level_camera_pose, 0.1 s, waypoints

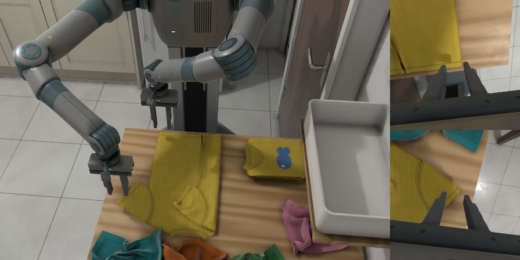R -266 1110 749, 0 100 0, -100 0 9, 42. L -137 1115 1055, 0 100 0, -100 0 9, 41. Base. Camera 1184, -1 74 68, 100 1 0
R434778437500600500400500509042 L466779514500600500400500509041 B500500500

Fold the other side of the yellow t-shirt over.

R434781437501600499400501508042 L466779514500600501400500509041
